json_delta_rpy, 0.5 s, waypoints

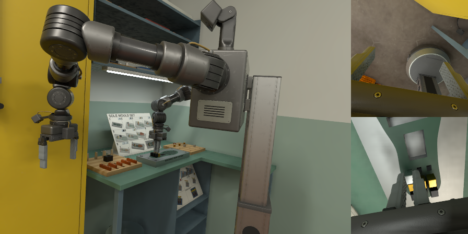R 474 -353 65, 0 0 -100, -96 28 0, 12. L 519 362 170, 0 0 -100, 0 -100 0, 110. Base. Camera -79 934 409, 32 -94 -9, -94 -33 8

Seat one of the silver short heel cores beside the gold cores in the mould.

{"right": {"position": {"x": 0.1, "y": -0.1, "z": -9.3}, "rotation": {"roll": 0.0, "pitch": -0.2, "yaw": 0.0}, "grip": 0.00}, "left": {"position": {"x": 0.0, "y": -0.3, "z": 0.1}}}
